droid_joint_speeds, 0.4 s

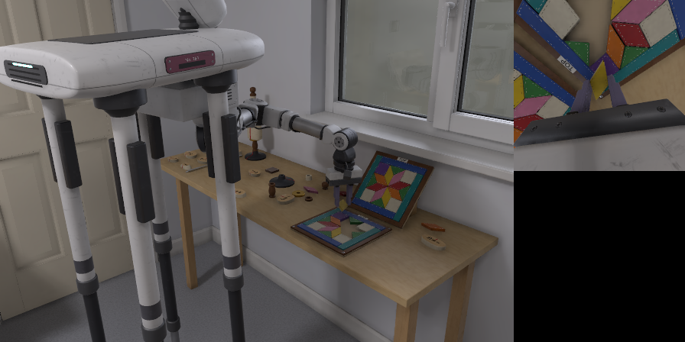R joints -29 87 100 119 98 83 38, 604 -212 62, 1 0 -100, -79 62 0, 30. Torso joints 617. Base. Camera -643 -947 741, 69 62 -36, 66 -75 -4

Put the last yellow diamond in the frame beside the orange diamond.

[0.20, -0.05, 0.10, 0.04, 0.09, -0.07, 0.29, 0.75, 0.000, 0.000, 0.000, 0.000]
